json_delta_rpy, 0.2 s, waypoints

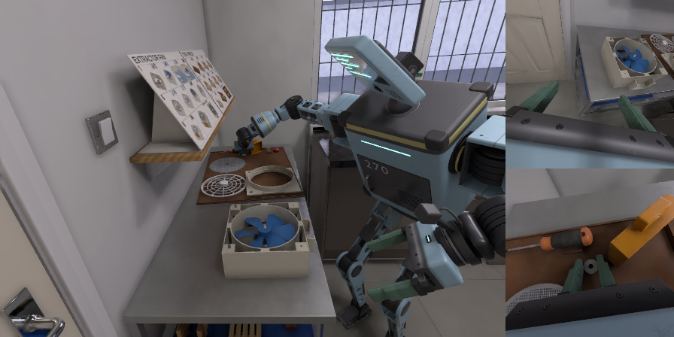R 246 -839 22, -26 -62 -74, -92 39 0, 25. L 550 259 219, 47 -61 -64, -79 -61 1, 110. Base. Camera 910 456 606, -44 -79 -43, -86 51 -6

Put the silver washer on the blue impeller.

{"right": {"position": {"x": 0.0, "y": 0.0, "z": -2.0}, "rotation": {"roll": 0.1, "pitch": -0.1, "yaw": 0.0}, "grip": 0.19}, "left": {"position": {"x": 0.0, "y": -0.3, "z": 0.2}, "rotation": {"roll": -0.1, "pitch": 0.0, "yaw": 0.0}}, "base": {"forward": 0.0, "left": 0.2, "turn_left": 0.0}}
